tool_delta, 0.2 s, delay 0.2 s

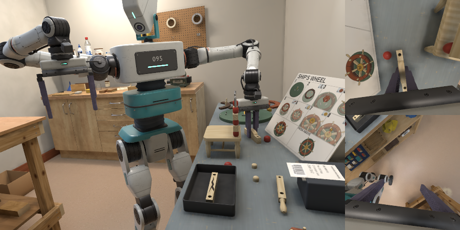R -345 146 730, 0 100 0, -88 0 -48, 128. L 325 374 958, 0 100 0, -100 0 -8, 17. Base. Camera 392, -2 25 97, 100 9 0

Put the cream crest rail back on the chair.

L501500464500500500483 B500500500
